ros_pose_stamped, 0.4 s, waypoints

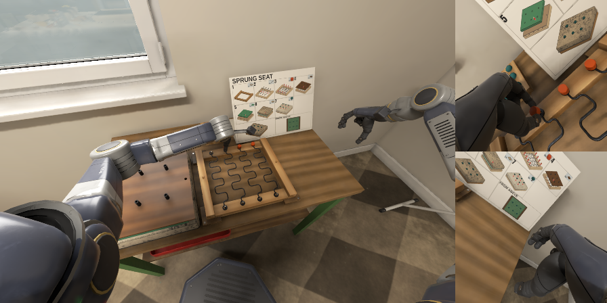R 654 -354 171, 0 0 -100, 90 43 0, 72, tips 15 3 125, 23 90 126, 6 91 126, -10 40 66, -21 39 60. L 595 121 56, 0 0 -100, -97 -25 0, 5, tips 15 -32 124, 16 -59 125, 6 -45 63, -10 -43 56, -22 -42 51. Base. Head 11 50. Camera 110 14 610, 63 13 -77, 19 -98 0
right_pose: {position: {x: 0.6543, y: -0.3541, z: 0.1714}, orientation: {x: -0.533, y: -0.846, z: 0.001, w: 0.000}}
right_gripper: {position: 0.0721}
right_thumb: {thumb_x: 0.0150, thumb_y: 0.0031, thumb_z: 0.1246}
right_index: {index_x: 0.0235, index_y: 0.0898, index_z: 0.1257}
right_middle: {middle_x: 0.0060, middle_y: 0.0907, middle_z: 0.1257}
right_ring: {ring_x: -0.0102, ring_y: 0.0402, ring_z: 0.0659}
right_little: {little_x: -0.0213, little_y: 0.0391, little_z: 0.0595}
left_pose: {position: {x: 0.5953, y: 0.1214, z: 0.0556}, orientation: {x: 0.791, y: -0.612, z: -0.001, w: 0.000}}
left_gripper: {position: 0.0050}
left_thumb: {thumb_x: 0.0151, thumb_y: -0.0317, thumb_z: 0.1240}
left_index: {index_x: 0.0161, index_y: -0.0586, index_z: 0.1251}
left_middle: {middle_x: 0.0064, middle_y: -0.0448, middle_z: 0.0628}
left_ring: {ring_x: -0.0104, ring_y: -0.0434, ring_z: 0.0556}
left_little: {little_x: -0.0221, little_y: -0.0422, little_z: 0.0509}
base: {forward: 0.0000, left: 0.0000, turn_left: 0.000}
head: {pan: 0.196, tilt: 0.870}

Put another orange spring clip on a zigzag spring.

right_pose: {position: {x: 0.6544, y: -0.3543, z: 0.1713}, orientation: {x: -0.533, y: -0.846, z: 0.002, w: 0.001}}
right_gripper: {position: 0.0727}
right_thumb: {thumb_x: 0.0151, thumb_y: 0.0028, thumb_z: 0.1246}
right_index: {index_x: 0.0234, index_y: 0.0894, index_z: 0.1257}
right_middle: {middle_x: 0.0060, middle_y: 0.0909, middle_z: 0.1258}
right_ring: {ring_x: -0.0103, ring_y: 0.0404, ring_z: 0.0653}
right_little: {little_x: -0.0209, little_y: 0.0391, little_z: 0.0595}
left_pose: {position: {x: 0.5961, y: 0.1210, z: 0.0511}, orientation: {x: 0.791, y: -0.612, z: -0.001, w: 0.000}}
left_gripper: {position: 0.0000}
left_thumb: {thumb_x: 0.0159, thumb_y: -0.0418, thumb_z: 0.1211}
left_index: {index_x: 0.0179, index_y: -0.0483, index_z: 0.1223}
left_middle: {middle_x: 0.0064, middle_y: -0.0448, middle_z: 0.0627}
left_ring: {ring_x: -0.0106, ring_y: -0.0437, ring_z: 0.0554}
left_little: {little_x: -0.0215, little_y: -0.0414, little_z: 0.0510}
